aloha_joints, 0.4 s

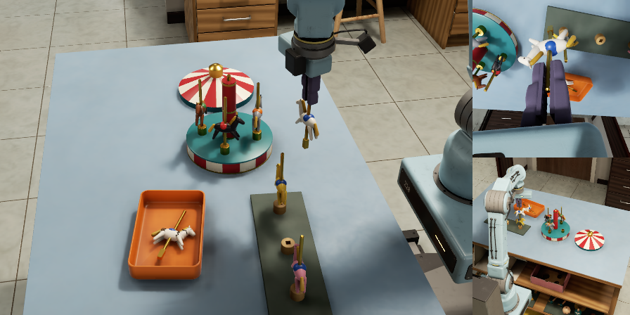R joints -9 11 5 94 -29 93 -32, 478 91 1054, -4 -2 -100, -30 95 0, 4. Torso joints 389. Camera 749 939 1622, -13 -77 -62, -99 17 0
[-0.150, 0.188, 0.081, 1.641, -0.508, 1.623, -0.558, 0.06, 0.389]

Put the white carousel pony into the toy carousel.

[0.025, 0.147, 0.027, 1.626, -0.540, 1.684, -1.129, 0.00, 0.389]
